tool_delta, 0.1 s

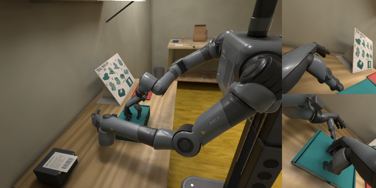R -55 529 694, 16 99 -5, -95 16 26, 33, tips 21 31 121, 27 81 124, 6 80 125, -16 83 121. L -223 549 739, 22 41 88, 92 20 -32, 96, tips 23 15 121, 29 -102 125, 6 -103 124, -18 -102 121. Base. Camera 1506, -2 49 87, 100 4 0

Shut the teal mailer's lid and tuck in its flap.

R500501501504500500508t497486502i500501500m500498501r500500500 L500501500500500499500t502507497i500501500m500500500r500500500 B500500500
